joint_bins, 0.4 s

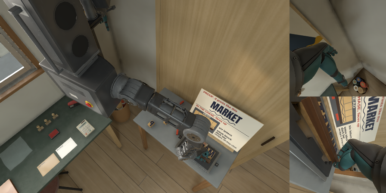R joints 9 82 -104 89 -35 -65 124, 104 -700 64, -11 -68 -72, 98 -21 5, 4, tips 16 34 124, 16 59 125, 6 45 63, -10 43 56. L joints -34 135 39 118 86 -86 119, 496 301 526, 1 -1 -100, -49 -87 0, 96, tips 15 12 123, 21 -106 124, 4 -106 125, -13 -107 122. Torso joints 744. Base. Camera -300 -553 1300, 44 32 -84, 50 -86 -6

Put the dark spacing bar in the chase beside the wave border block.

129 122 129 120 132 136 118 0 128 128 128 128 128 128 128 128 128 128 128 128 128 128 128 128 128 128 128 255 128 128 128 128 128 128 128 128 128 128 128 128 128 128 128 128
